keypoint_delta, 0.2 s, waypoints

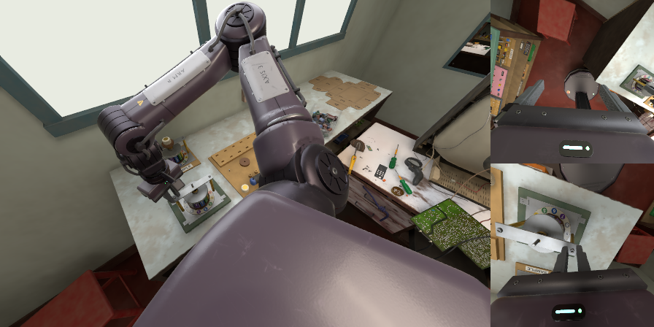R -233 482 257, 0 100 0, -46 0 -89, 16. L -473 277 -41, 0 100 0, 45 0 89, 110. Base. Head -63 50. Camera 612, 0 77 64, 100 0 0

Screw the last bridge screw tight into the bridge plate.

R500501500490499503511499496 L500500500500500500500500500 E500500
